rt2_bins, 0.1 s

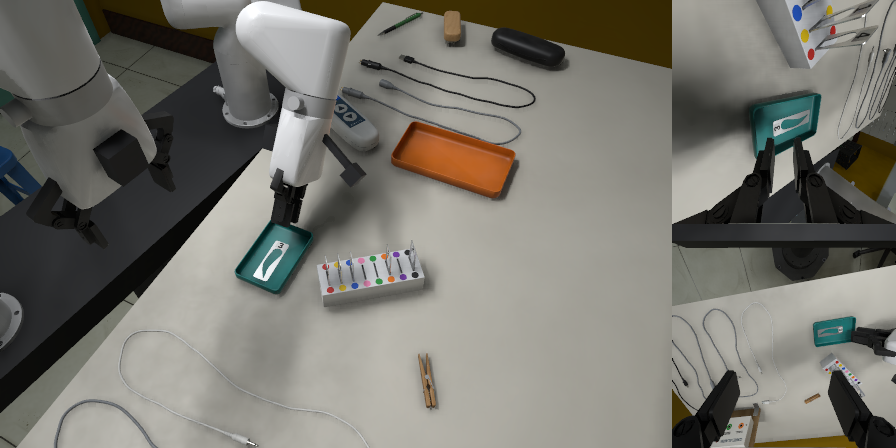R 370 -130 255, 0 0 -100, 0 100 0, 89. L 399 75 65, 12 -59 -80, 15 -79 60, 20. Camera 782 -278 690, -38 47 -79, 80 59 -4

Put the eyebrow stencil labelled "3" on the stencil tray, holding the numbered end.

0 128 128 128 128 128 128 0 127 133 146 128 128 128 198
